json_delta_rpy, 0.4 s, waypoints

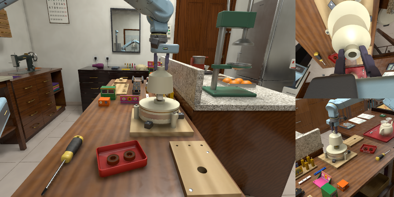R 701 -72 243, -1 0 -100, 86 -51 -1, 31. Base. Camera 323 -576 312, 53 79 -31, 84 -55 2

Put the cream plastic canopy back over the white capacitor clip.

{"arm": {"position": {"x": -0.6, "y": -0.6, "z": -10.1}, "rotation": {"roll": -0.9, "pitch": 0.4, "yaw": 0.1}, "grip": 0.29}, "base": {"forward": -0.1, "left": -0.1, "turn_left": 0.0}}
